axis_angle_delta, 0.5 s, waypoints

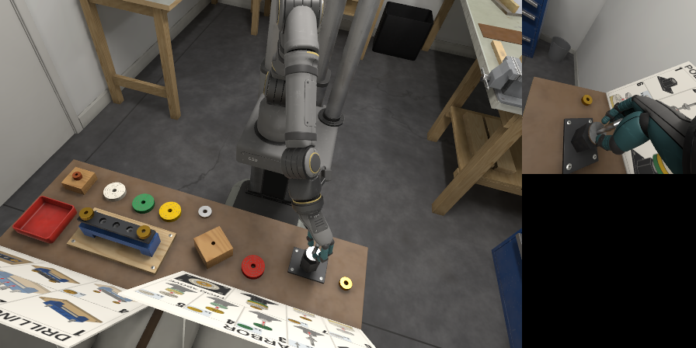R 454 181 86, 0 0 -100, 73 68 0, 17, tips 12 26 104, 19 57 105, 5 55 106. Base. Camera 826 100 740, -63 -11 -77, -27 96 9

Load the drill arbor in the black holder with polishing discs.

position: 1.3 -3.5 4.1; rotation: -0.01 -0.01 -1.00 5.4; gripper: 6.5; thumb: 0.0 -2.6 0.0; index: 0.0 2.1 0.0; middle: 0.0 2.4 -0.1
base: 0.0 0.0 0.0
